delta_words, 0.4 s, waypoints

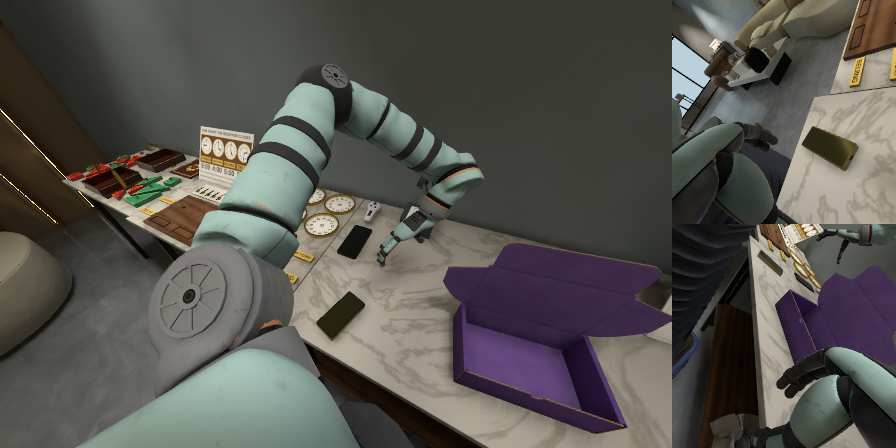R 477 490 -182, 0 100 1, -36 -1 93, 44, tips 13 11 105, 18 68 105, 4 68 105. L 130 407 360, 1 100 3, 89 -2 46, 81, tips 13 20 97, 18 -99 98, 3 -101 97. Base. Head 55 38. Camera 631, -4 65 76, 100 6 0

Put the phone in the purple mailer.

R right 0 open 1t500500500i500500500m500500500 L left 41 down 58 away 113 cw 25 tipleft 1t500500500i500502502m500502501 B500500500
